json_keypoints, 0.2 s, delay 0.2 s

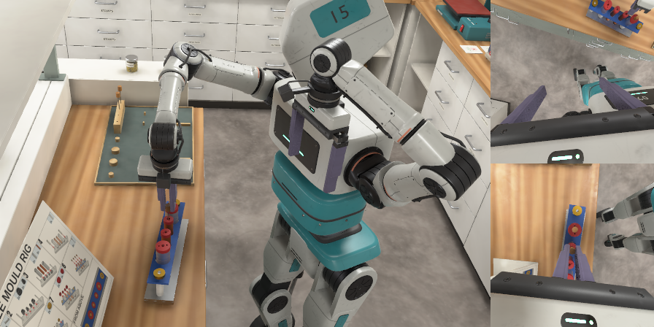R 464 -81 182, -10 -17 -98, -86 51 0, 13. L 252 215 455, 0 0 -100, 0 -100 0, 128. Base. Camera 870 970 1169, -41 -69 -60, -88 47 7
{"right": {"points": [475.7, -61.6, 300.0, 478.6, -89.9, 182.3, 449.9, -73.0, 182.2]}, "left": {"points": [252.1, 215.4, 574.6, 252.2, 141.2, 454.8, 252.1, 289.2, 454.5]}, "base": [0.0, 0.0, 0.000]}

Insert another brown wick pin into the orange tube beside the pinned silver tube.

{"right": {"points": [475.9, -62.0, 268.9, 473.1, -86.7, 151.1, 455.9, -76.5, 151.1]}, "left": {"points": [252.1, 215.7, 574.4, 252.1, 141.5, 454.6, 252.1, 289.5, 454.3]}}
